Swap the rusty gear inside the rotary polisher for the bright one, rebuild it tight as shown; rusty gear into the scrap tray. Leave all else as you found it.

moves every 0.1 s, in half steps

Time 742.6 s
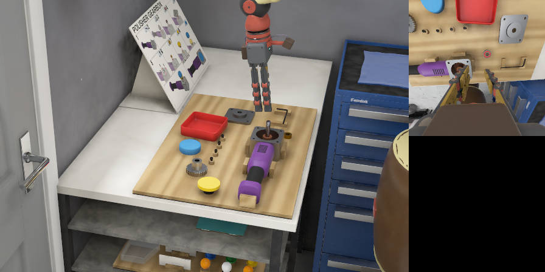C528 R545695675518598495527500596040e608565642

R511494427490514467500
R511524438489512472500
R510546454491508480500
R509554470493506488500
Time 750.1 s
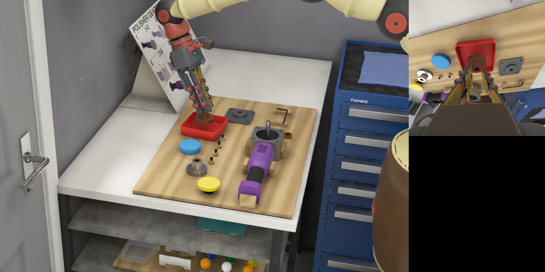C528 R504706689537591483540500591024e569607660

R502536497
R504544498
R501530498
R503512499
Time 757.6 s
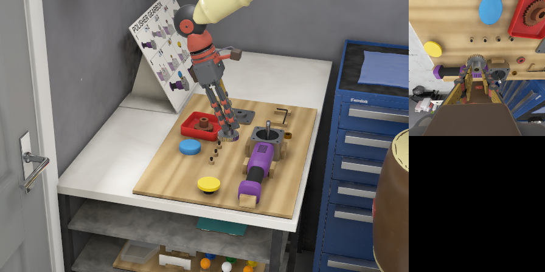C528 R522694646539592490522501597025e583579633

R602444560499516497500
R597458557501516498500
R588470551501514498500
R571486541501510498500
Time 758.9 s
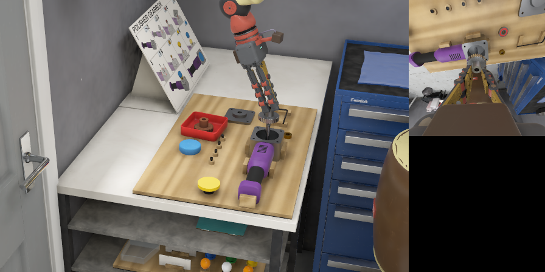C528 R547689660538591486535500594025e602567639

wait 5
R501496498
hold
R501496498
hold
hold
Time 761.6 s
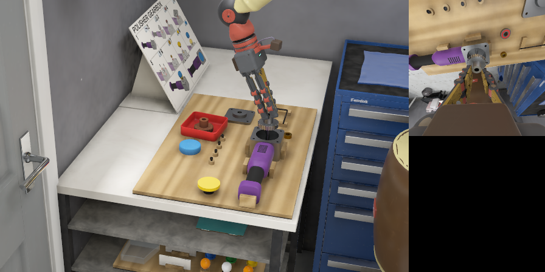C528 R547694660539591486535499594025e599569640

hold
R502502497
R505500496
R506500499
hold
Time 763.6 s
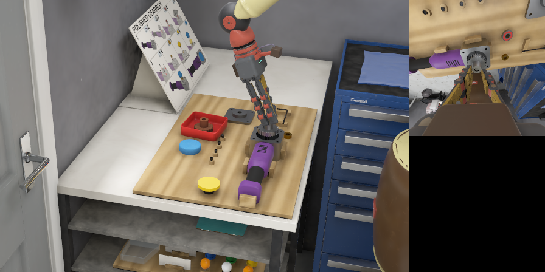C528 R547700660538591486535500594025e598571641

R501548498
R503542499
R503534499
R503522499
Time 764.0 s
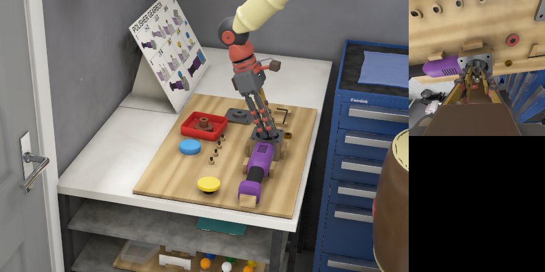C528 R547709660538591486535500594025e593575643

R503512499
R503504499
hold
hold
R503498499500500500510
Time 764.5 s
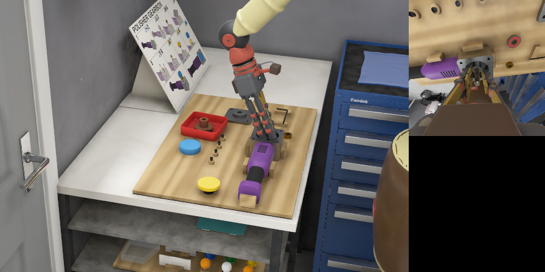C528 R547711660538591486535500594025e593576643

R501498498500500500504
hold
hold
hold
R503498499
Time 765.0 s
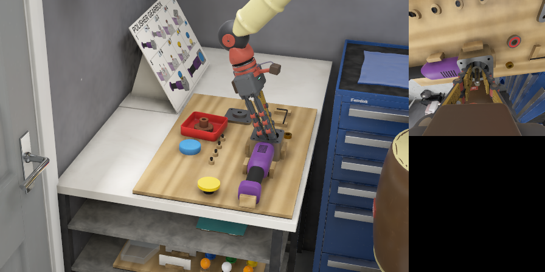C528 R547711660538591486535500594028e593576643

R503494499
R503488499
R503474499
R502458501
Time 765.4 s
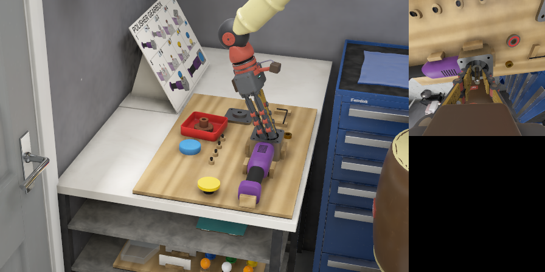C528 R547709660538591486535500594029e593575643

R500440504501500503500
R501428510502498504500
R499426521502496508500
R497438534504494512500
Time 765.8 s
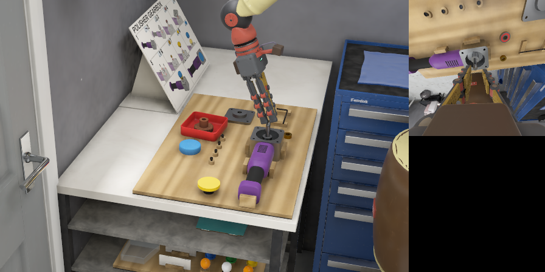C528 R547696662535593487534500594029e600569641

R494462551506492520500
R493492567509488527500
R493526574510486530500
R493554574510486530500
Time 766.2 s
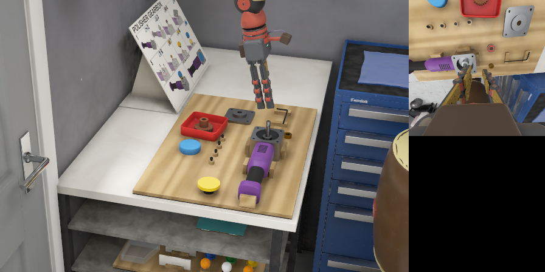C528 R545694674520598494527501596029e608565642

R491576566508488529500
R493584555507490526500
R497580538507492519500
R501566524504496512500
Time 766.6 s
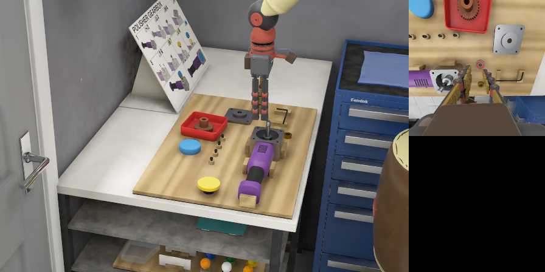C528 R543710686503600499520501598029e607569648

R501546510503498507500
R502528504
R502512501
R503502499501500503500
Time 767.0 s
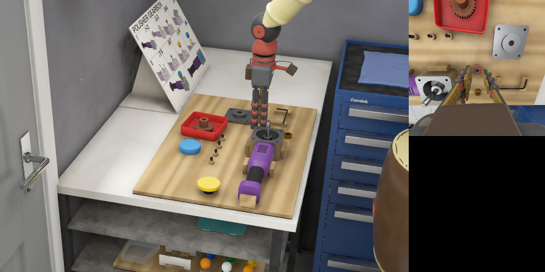C528 R543717688501600500519500598029e605572651

R501498498
hold
hold
hold
hold
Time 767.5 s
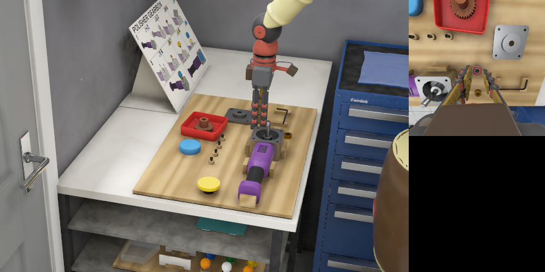C528 R543717688500600500519500598029e605572651

R503498499500500500517
Re488496504
hold
R501496498
hold
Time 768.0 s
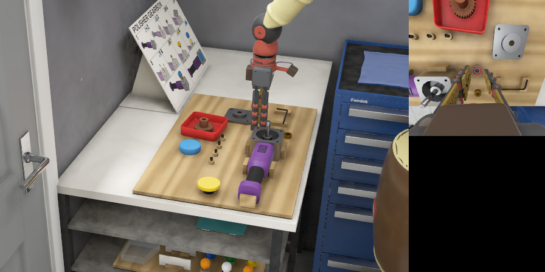C528 R543718688500600500519500598039e604572651

hold
R501498498
R503514499
R503530499
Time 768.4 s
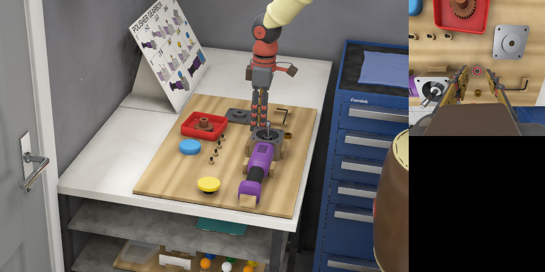C528 R543718688500600500519500598046e604573651

R503526499
hold
hold
R504496498
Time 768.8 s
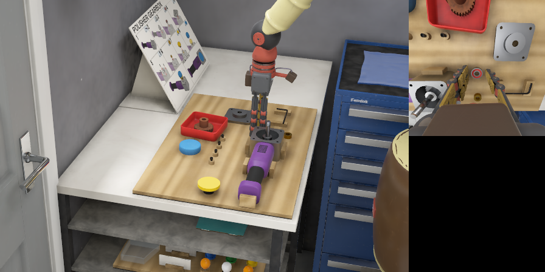C528 R543722688500600500519500598046e602574652

hold
R501498498500500500472
hold
hold
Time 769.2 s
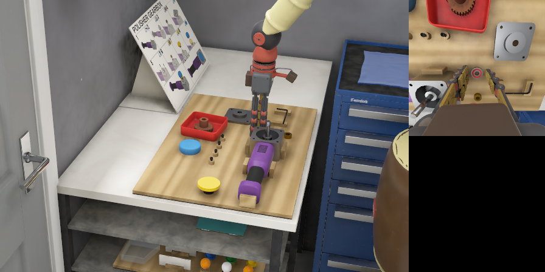C528 R543722688500600500519500598046e602575652

hold
hold
hold
hold
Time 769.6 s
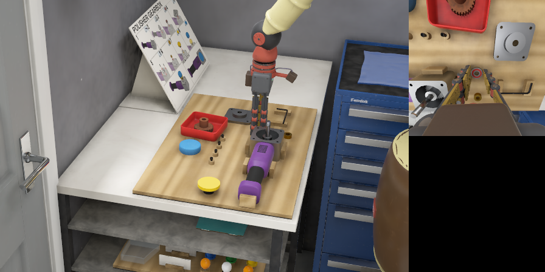C528 R543722688500600500519500598030e602575652

hold
hold
hold
R504492498
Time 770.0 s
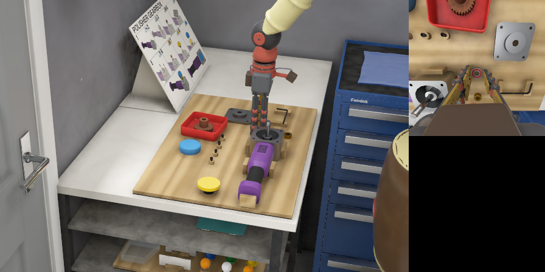C528 R543722688500600500519500598030e602575652

R502484497
R502468494
R503448488500502500500
R505426477500504500500
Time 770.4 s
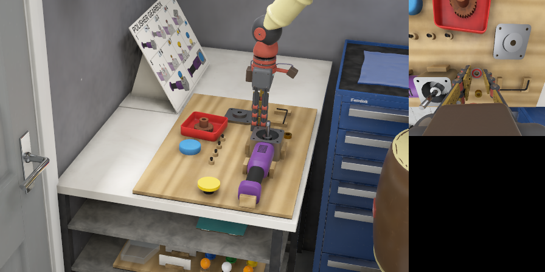C528 R543717687500600500519500598030e605571650

R505410463500506500500
R506404449500508500500
R506408435501512498500
R510424425499514497500
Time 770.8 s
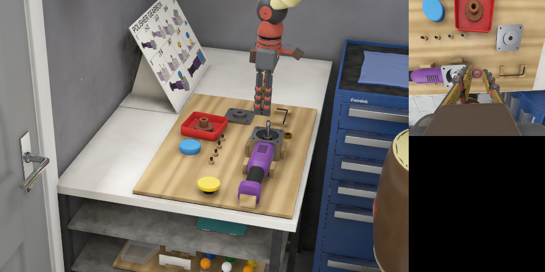C528 R544699678499600501525499597030e615562641

R510442421498514499500
R508468427498512499500
R507492440498510499500
R507512459498508499500
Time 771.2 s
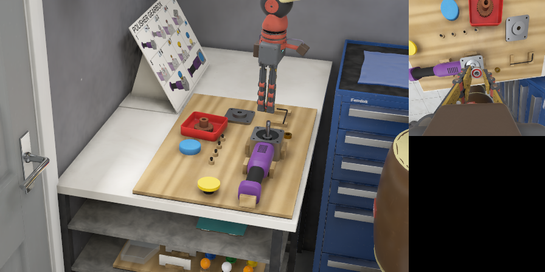C528 R546692663500600501533499594030e621557633

R505522477
R503520488497502501500
R502512497
R503504499
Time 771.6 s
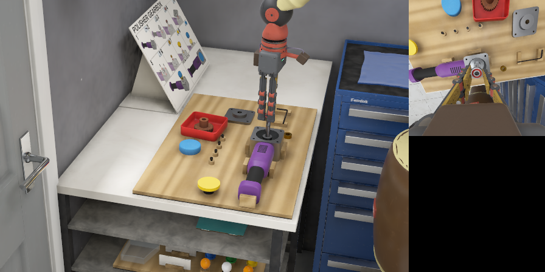C528 R546696660500600500535500593030e620558632

hold
hold
hold
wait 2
R503502502
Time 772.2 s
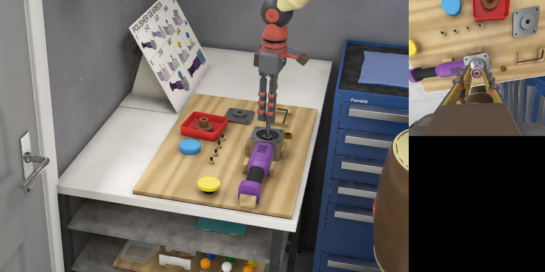C528 R546696660500600500535500594030e620558632

R503506502
R503510502
R502508501
hold
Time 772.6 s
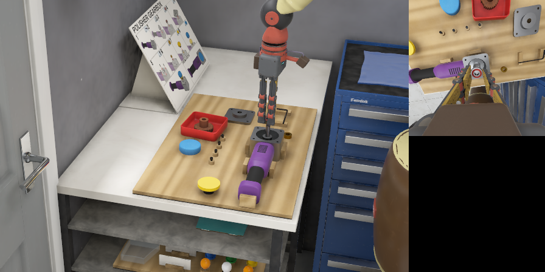C528 R546699660500600500535500594030e618559633

hold
hold
R503506499
R504514500
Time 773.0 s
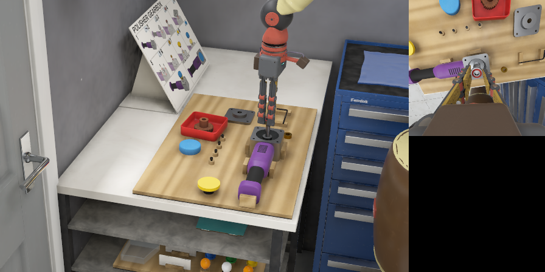C528 R546699660500600500535500594030e618559633

R504518500
R502512501
hold
hold
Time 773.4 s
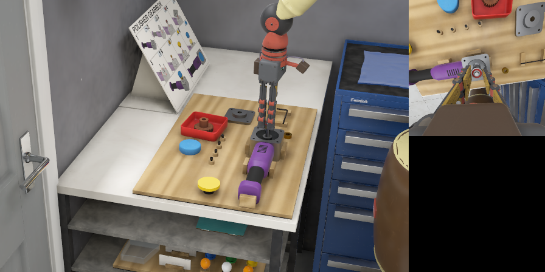C528 R546702660500600500535500593030e616561634

hold
hold
hold
R503496499
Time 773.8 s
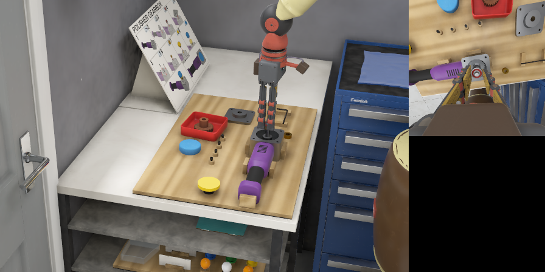C528 R546702660500600500535500594030e616560634

R503508499
R503528499
R503538499
R503530499
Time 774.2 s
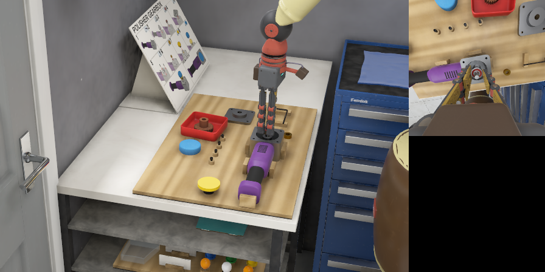C528 R546707660500600500535500593030e614562635

R503514499
R503504499
hold
hold
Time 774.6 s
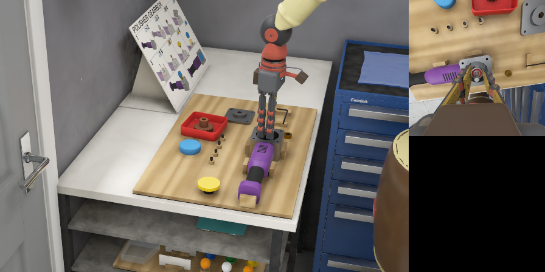C528 R546709660500600500535500593030e612563635

R503500499500500500526
hold
hold
hold
hold
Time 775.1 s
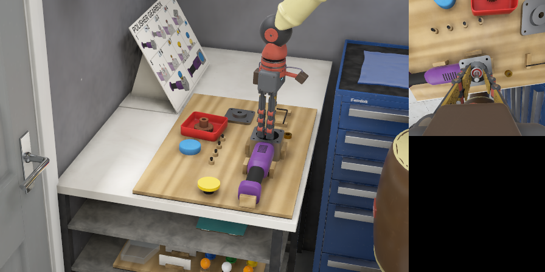C528 R546709660500600500535500593035e612563635

hold
hold
hold
R502494501
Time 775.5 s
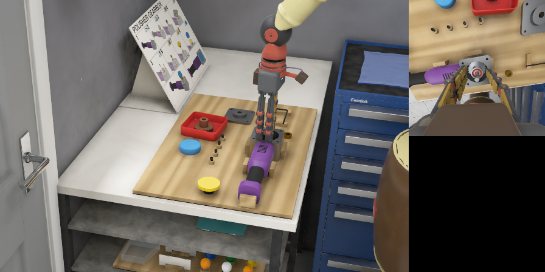C528 R546709660500600500535500593055e612563635

R502486501
R501466506
R500444512
R493426526
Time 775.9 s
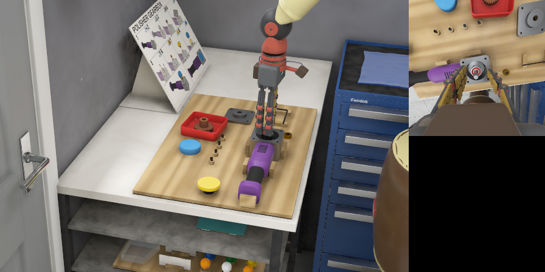C528 R546704661500600500535500594056e616561635

R485420545
R478432569
R474456590
R469488604
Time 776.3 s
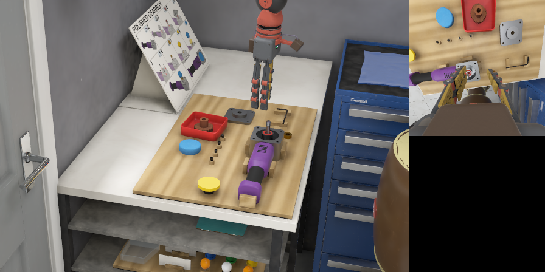C528 R542691674500600500535501594056e618559638

R467516612
R467540612
R469556608
R471566598
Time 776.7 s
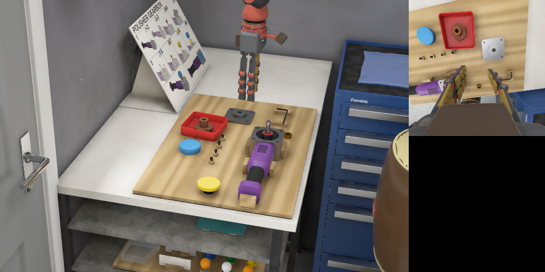C528 R535697696500600499536501593056e607568651

R475572584
R481568566
R487560546
R493544526
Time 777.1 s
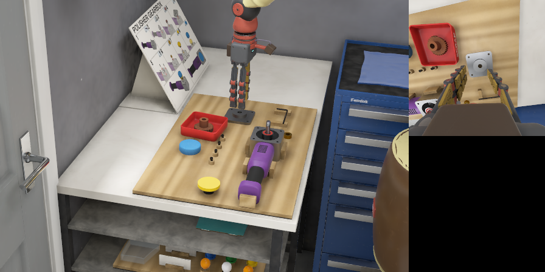C528 R530711711501600499536501593056e598579662

R497526512
R500510504
hold
hold
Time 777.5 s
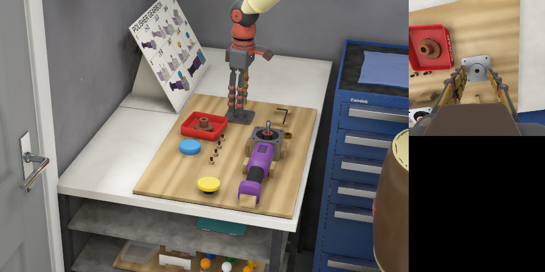C528 R529715713500600499535500593056e597582664

hold
R502498497
hold
hold
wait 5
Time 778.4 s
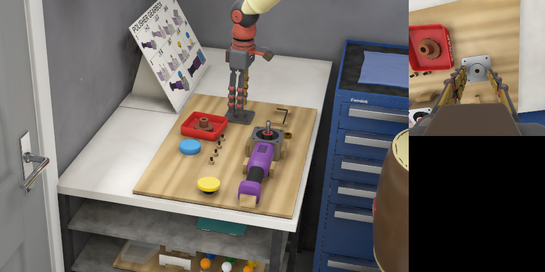C528 R529715713500600500535500593056e597582664

R502510497500500500506
R504522498
R504528498
R503518499
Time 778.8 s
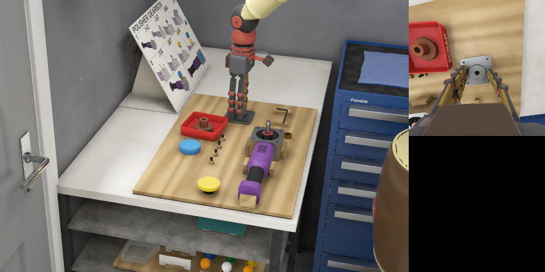C528 R530720713500600499535500593056e595584665

R502508497
R502500497
hold
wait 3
R501496498502500501468
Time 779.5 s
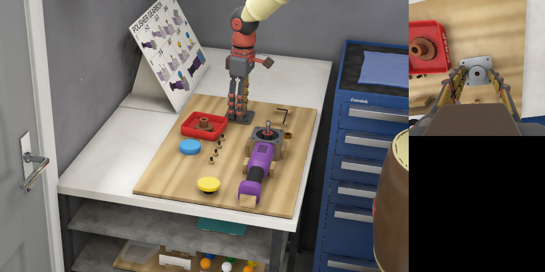C528 R530721713500600500535500593062e595585665

hold
R502496497500500500500
hold
hold
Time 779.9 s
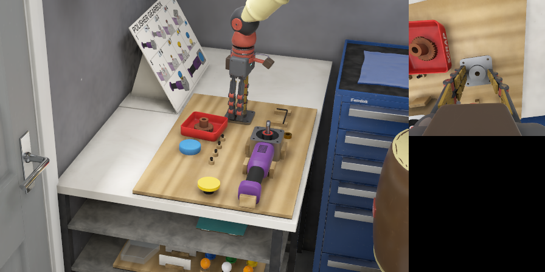C528 R530721713500600500535500593054e595585665

hold
hold
hold
hold
